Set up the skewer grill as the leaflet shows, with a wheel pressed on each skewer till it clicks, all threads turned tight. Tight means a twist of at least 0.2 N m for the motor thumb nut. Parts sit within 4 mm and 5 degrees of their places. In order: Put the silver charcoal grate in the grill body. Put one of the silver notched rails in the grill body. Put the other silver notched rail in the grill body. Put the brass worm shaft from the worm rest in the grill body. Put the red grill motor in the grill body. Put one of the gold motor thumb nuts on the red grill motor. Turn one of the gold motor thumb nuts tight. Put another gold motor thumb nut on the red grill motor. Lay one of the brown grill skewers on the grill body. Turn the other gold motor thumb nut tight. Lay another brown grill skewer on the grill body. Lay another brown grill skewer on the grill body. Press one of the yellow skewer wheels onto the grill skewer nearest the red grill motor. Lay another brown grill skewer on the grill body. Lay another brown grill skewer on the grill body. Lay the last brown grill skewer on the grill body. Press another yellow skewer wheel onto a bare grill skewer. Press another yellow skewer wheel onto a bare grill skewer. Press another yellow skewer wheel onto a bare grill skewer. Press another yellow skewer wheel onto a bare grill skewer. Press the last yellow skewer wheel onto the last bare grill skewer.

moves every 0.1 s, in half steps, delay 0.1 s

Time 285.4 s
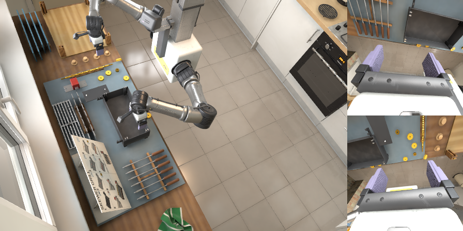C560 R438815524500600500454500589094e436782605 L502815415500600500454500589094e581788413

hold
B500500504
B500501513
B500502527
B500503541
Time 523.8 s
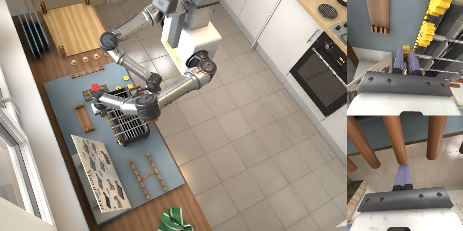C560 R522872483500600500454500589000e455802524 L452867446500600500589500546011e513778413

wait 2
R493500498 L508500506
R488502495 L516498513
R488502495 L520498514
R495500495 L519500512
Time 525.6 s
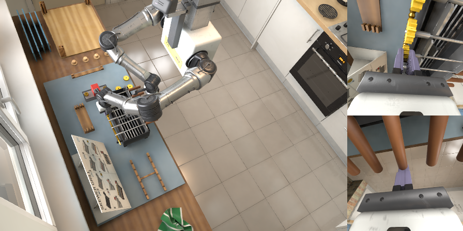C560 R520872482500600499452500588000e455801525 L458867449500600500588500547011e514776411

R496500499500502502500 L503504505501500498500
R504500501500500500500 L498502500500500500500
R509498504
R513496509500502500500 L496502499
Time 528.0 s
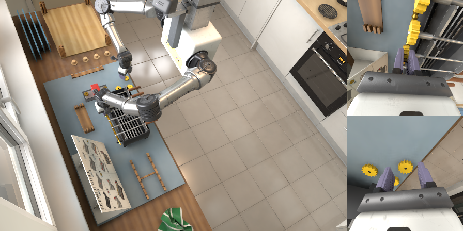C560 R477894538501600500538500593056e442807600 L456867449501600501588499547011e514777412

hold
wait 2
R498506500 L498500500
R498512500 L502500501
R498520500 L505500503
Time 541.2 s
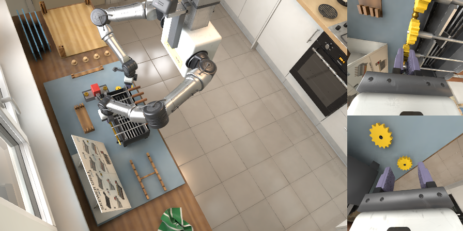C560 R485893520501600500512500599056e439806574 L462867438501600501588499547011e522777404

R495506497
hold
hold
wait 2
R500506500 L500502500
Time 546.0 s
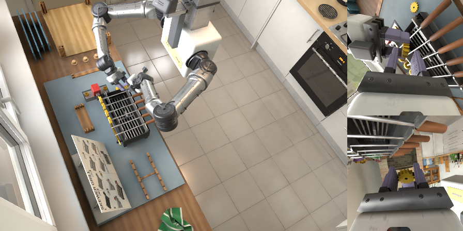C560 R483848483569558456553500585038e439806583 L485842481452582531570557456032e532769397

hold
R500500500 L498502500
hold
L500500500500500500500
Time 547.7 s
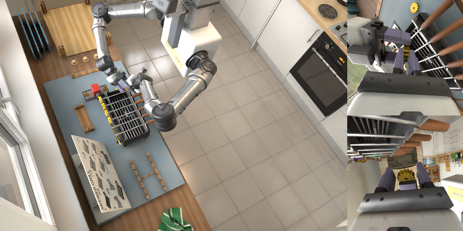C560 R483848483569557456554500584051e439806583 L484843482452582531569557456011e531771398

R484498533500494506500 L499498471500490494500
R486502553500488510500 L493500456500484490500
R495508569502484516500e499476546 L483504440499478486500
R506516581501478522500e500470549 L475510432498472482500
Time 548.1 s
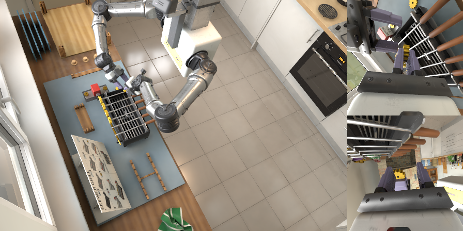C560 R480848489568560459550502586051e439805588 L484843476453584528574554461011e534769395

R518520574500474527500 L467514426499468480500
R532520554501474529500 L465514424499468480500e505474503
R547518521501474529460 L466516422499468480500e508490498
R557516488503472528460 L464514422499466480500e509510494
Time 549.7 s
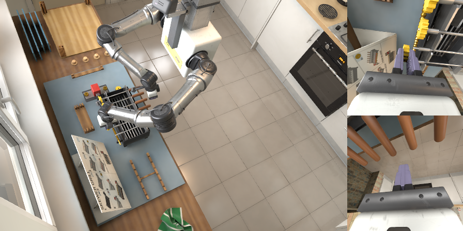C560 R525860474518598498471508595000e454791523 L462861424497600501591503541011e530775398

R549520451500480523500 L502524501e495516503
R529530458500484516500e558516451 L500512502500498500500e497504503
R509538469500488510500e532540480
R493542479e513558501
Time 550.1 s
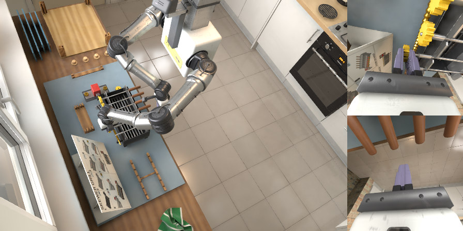C560 R536864464503600500456501590000e470791506 L463868424500600500589500546011e528780399

R486538487e501558512
R488526493e497542513
R493514498e498526509
Re499512504
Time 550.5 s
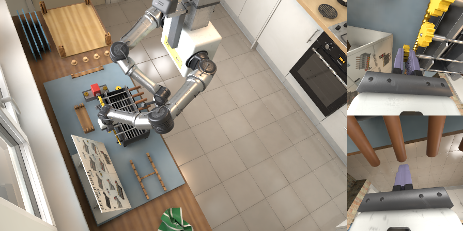C560 R534871461501600500454500589000e471801508 L463868424500600500589500547011e528780399

hold
hold
R498500499500500502500
hold
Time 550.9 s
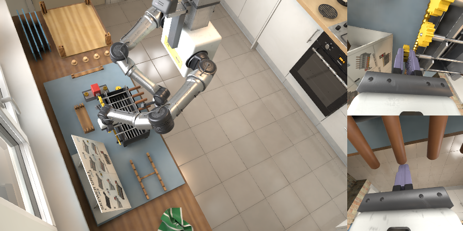C560 R534872461501600500454500589000e471803508 L463867424500600500589500547011e528780399

R500500500
hold
hold
R493500496 L509498504
R486500493 L517498510
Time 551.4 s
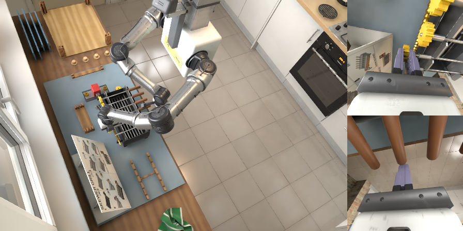C560 R533872460500600500454500589000e471803508 L464867424500600500589500547011e529779398

R488500493 L522498513
R493500498 L519500512
R498500499 L519500510
R498500499 L516502508
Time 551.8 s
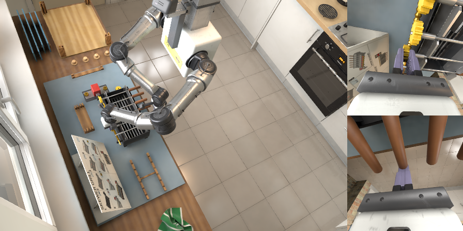C560 R531872459500600500454500589000e470802508 L467867426500600500589500547011e530779397

R493500496498500500500 L516502508501500498500
R488500493497500503500 L516504508503500495500
R481500490497500505500 L519504512504500493500
R474500488498500507500 L524508515506500490500
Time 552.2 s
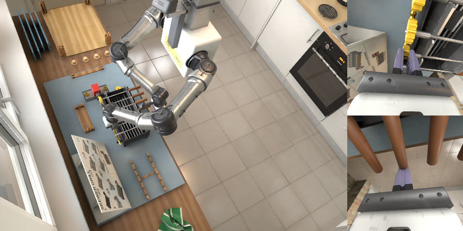C560 R531872459500600499453500588000e470802508 L469867427500600500588500547011e532778396

R472500488498502507500 L526508514
R470500487 L527510516505500488500
L527510516
L524510515
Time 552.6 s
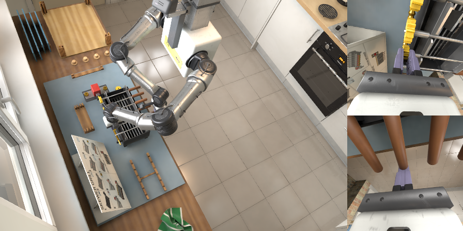C560 R532872459499600500453500588000e471802508 L469867427500600500589500546011e532778396

R475500490497504505500 L519508510504500493500
R484500494499502502500 L510506506501500496500e495498503
R494500500500502500500 L503504503500500498500
R500500502500502500500 L498502500
R507498504 L498502499500500500500
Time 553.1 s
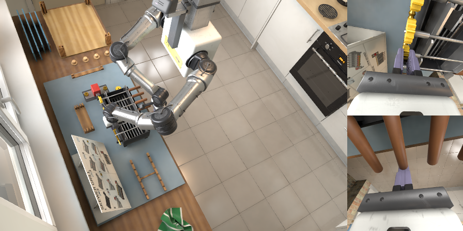C560 R531872459500600500453500588000e470802508 L469867427500600500589500546011e531778397

R512494507 L495500497
R515484511 L495500497
R514470513500500500540 L493500498
R501458522500502500540 L493500498
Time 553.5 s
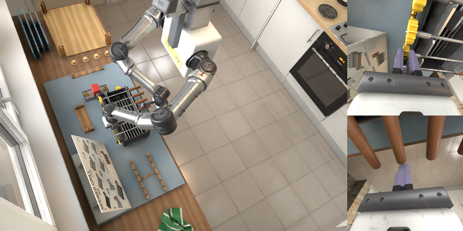C560 R534870461500600500454500589000e470801508 L468867427501600500589499546011e531778397

R481454532500504500540 L493500498
R451462543500504500540
R429474553502506500540
R413488563502508500540 L498500499
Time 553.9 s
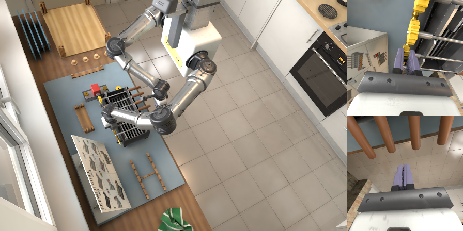C560 R530862467500600499455501590007e464796512 L468867426501600500589499546011e531778397

R407496566500508500540
R405502567500506500500
R405502567500506500500
R403500567500508500500
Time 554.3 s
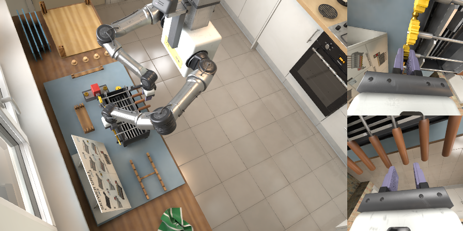C560 R512860480500600499460501592043e450793529 L468867427501600500589499546011e531778397

R403500567500508500500
R403500567502508501500
R405500567502508501500
R405500567500508500500
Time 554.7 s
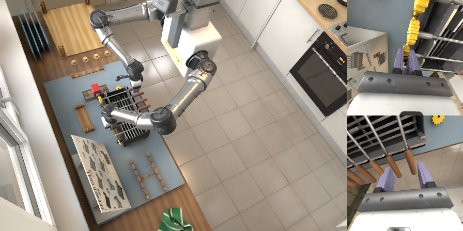C560 R492860494500600499465501594056e439789552 L468867427501600500589499546011e531778397

R407504566500506500500
R416516560500506500500
R430532550500508500500
R451560535500508500500
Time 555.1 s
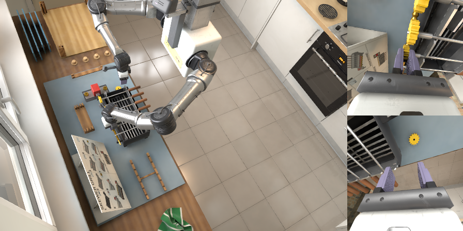C560 R473862508500600499470501595056e435787574 L468867427501600500589499546011e531778397

R468582520500508502500
R484600510500506502500e507554496
R493604504500506500500
R496592501500506500500
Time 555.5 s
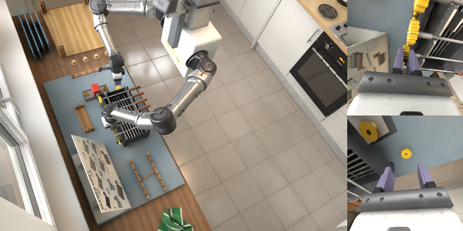C560 R466877513500600499475501597056e436795581 L468867427501600500589499546011e531778397

R496572501
R497546503
R498524500500502500500
R500508498
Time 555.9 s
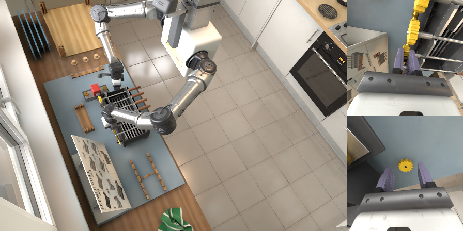C560 R465893514500600500478500597056e438805579 L468867427501600500589499546011e531778397

hold
hold
hold
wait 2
R498506500 L500500500
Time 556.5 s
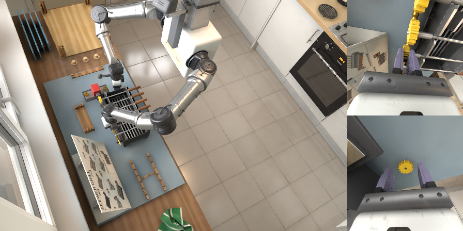C560 R465894513500600500478500598056e438805578 L468867427501600500589499546011e531778397

R498512500 L502500501
R498522500 L507500502
R500528498 L509500502
R500530498
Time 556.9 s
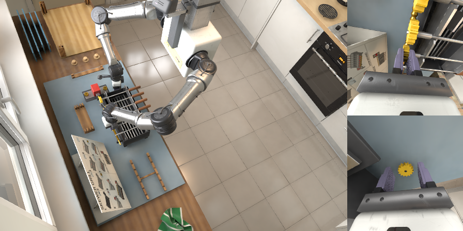C560 R465897513500600500479500598056e439807578 L469867427500600500589500546011e531778397

R500526500500500500460 L502500501500500500517
R498518500500500502460
R500512500500500500460
hold
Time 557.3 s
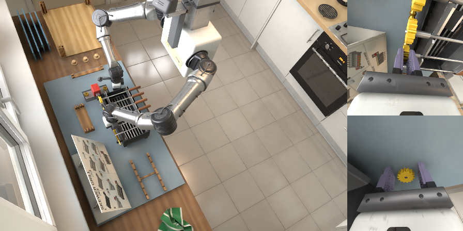C560 R465902513500600500478500598055e440810577 L469867427501600500588499547011e532778396

R500502500500500500460
R500500500500500500460
R500500500
hold
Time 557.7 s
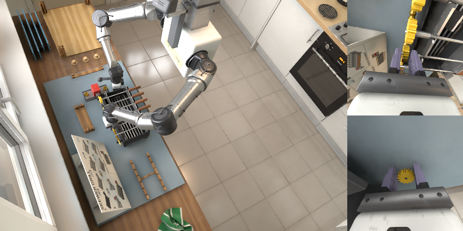C560 R465902513500600500478500598039e440811577 L469867427500600500589499547026e532778396

hold
hold
R500488500 L502490500
R500474500 L502476501
R500448500 L501460504501504504500
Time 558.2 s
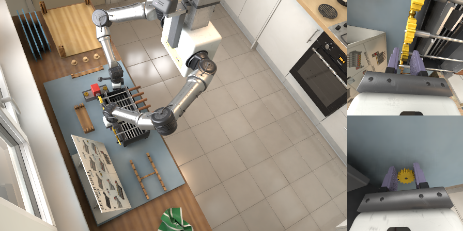C560 R465901513500600500479500598038e440810577 L469866427500600500589499546028e532778396

R500426498 L502450510500508506500e516468492
R502412493499504496500e486444510 L509450518500516510500e519464493
R505410486500508490500 L511456528501522514503
R509418479498512482500 L515466535500528516500
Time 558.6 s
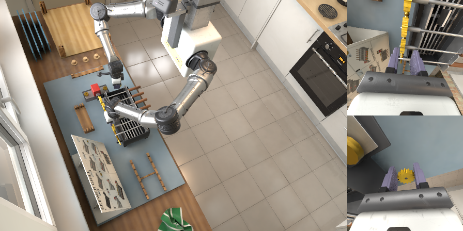C560 R465886512502600499480501598038e438802579 L470856430495600501592505539028e535772395

R513430470496516474500 L518474539500532518500
R516438463495520470500 L518478541501534520500
R516442459494524468500 L518478541501532520500
R516444459494524468500 L518476541501532520500
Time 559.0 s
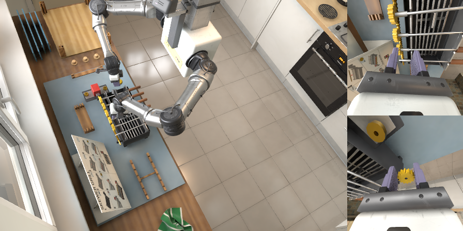C560 R468871506519598495493506600038e436795581 L474851438482598503597518518031e540769392

R517444461494524468500 L519478543501532520500
R516444459494524468500 L521480542501534520500
R516444459494524468500 L519478543501534520500
R517446454494524467500 L518478541503532520500e520494491
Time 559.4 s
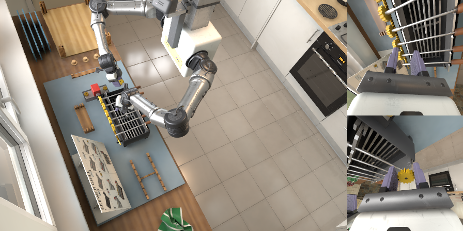C560 R471859497539591486512510599038e436795581 L478846447469595510595532495031e544768390

R517452452494524467500 L519478543503532520500e517494494
R517464446494522468500e501512481 L521478542501534522500
R518476442494522468500 L521478542501534522500
R521484435494524468500 L518478541501532520500
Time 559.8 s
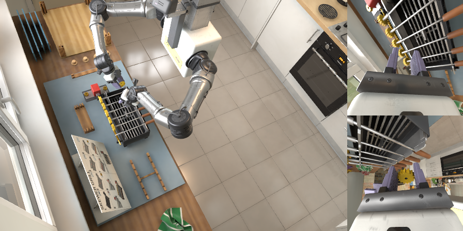C560 R475850485557577473533508594038e437798577 L483841456457588521583548471031e549767388

R522492433494524468500 L516482539500530518500
R521496435495522470500 L509492537501524514500
R518498440495520472500 L502504532501518512500
R513498453497516478500 L492516525502512508500
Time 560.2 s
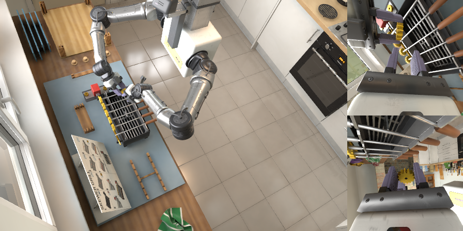C560 R479849472567563461549502587038e439807570 L485839464452583529571556458031e549769388

R511498468497512486500 L488524517501506504468
R504500484498508492500 L488522509
L491514506
R500498498 L496506501
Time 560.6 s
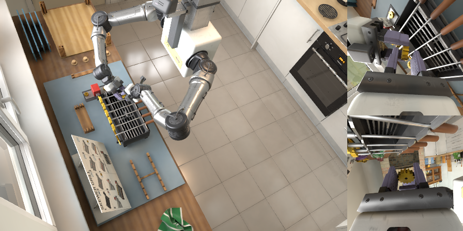C560 R481848468569557456554500584038e440809569 L483843466452582531569558456031e546772389

hold
hold
L500500500
hold
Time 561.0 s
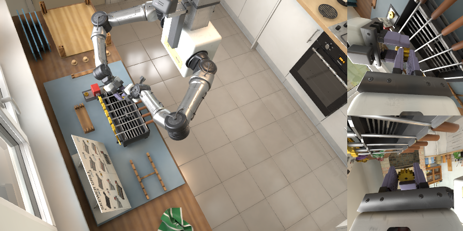C560 R481848468569557456554500584038e440810568 L482843467451582531569558456011e546773389

hold
R500500500500500500513
hold
hold
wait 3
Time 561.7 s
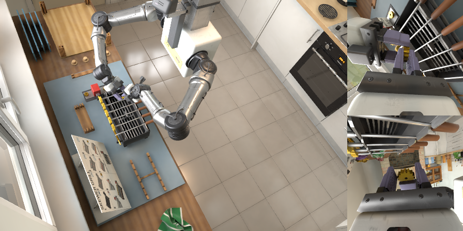C560 R481848468569557456554500584049e440810568 L482843466451582531569558456011e546773389

R499500502
hold
R494498508 L503498495500498498500
R489496515499498502500 L505496486500496498500
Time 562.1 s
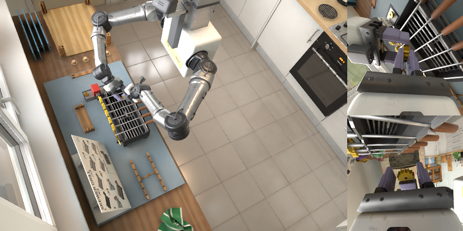C560 R480848468569557456554500584051e440810569 L482843466452582531569557456011e545773389

R487498532500494506500 L503498472500490494500
R493502553501488512500 L498502457500484490500
R504508573502482518500e489470548 L490506445499478486500
R519514586501478522500 L482510435500472482500
